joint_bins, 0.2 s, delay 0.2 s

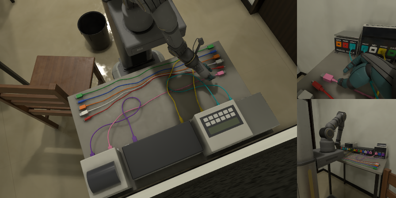R joints 6 41 25 140 -13 -46 37, 392 219 46, 4 67 -74, 100 -5 0, 10, tips 12 23 105, 13 56 105, 6 37 62. Torso joints 576. Base. Camera 732 -175 974, -34 9 -94, 37 93 -5

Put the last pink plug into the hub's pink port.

119 141 127 118 134 125 122 33 128 128 128 128 128 128 128 128 128 128 128 128 128
